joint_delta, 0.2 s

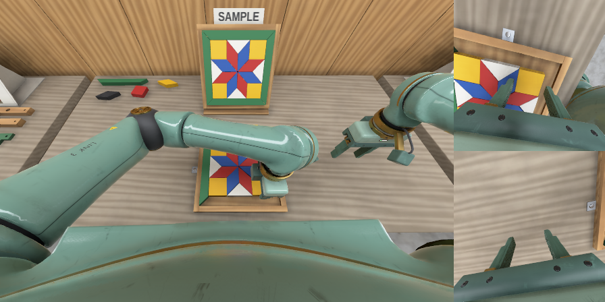R joints 28 79 -26 131 117 -115 -96, 341 -364 87, -1 0 -100, 2 100 0, 60. L joints 73 -9 -89 105 112 -127 66, 266 -108 52, 0 0 -100, -100 1 0, 62. Torso joints 317. Base. Camera 139 -2 485, 48 -1 -88, -2 -100 0

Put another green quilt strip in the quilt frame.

R500498499500499498501500 L522523509527525499540481 T501 B500500500
